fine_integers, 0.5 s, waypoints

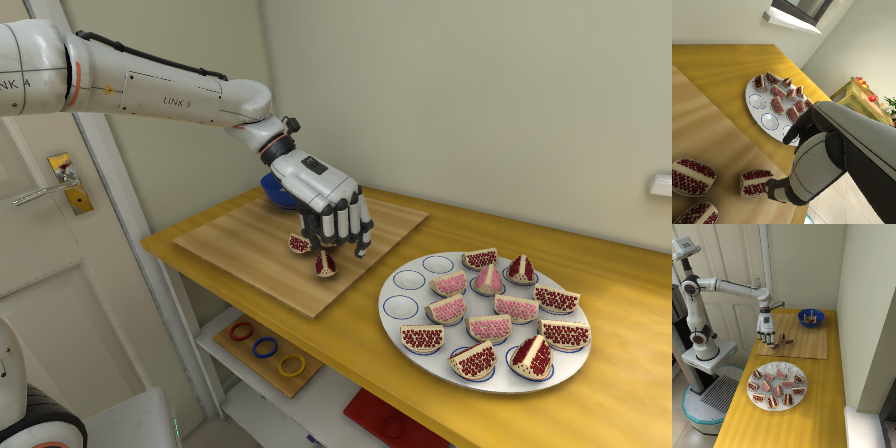R 547 139 94, 1 -1 -100, 55 -84 1, 48, tips 21 19 177, 21 114 178, 9 62 105, -14 57 94, -30 56 85. Base. Camera 282 -365 452, 41 77 -48, 86 -51 -9
54747,13921,9376,29989,8956,93,4783,2082,1881,17672,2080,11388,17787,908,6200,10541,-1389,5750,9371,-2983,5561,8456,0,0,0

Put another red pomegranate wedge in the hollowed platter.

53415,28286,8317,30956,5018,-51,4800,2087,1880,17673,2083,11422,17788,909,6200,10553,-1392,5750,9328,-2944,5567,8471,13,18,1
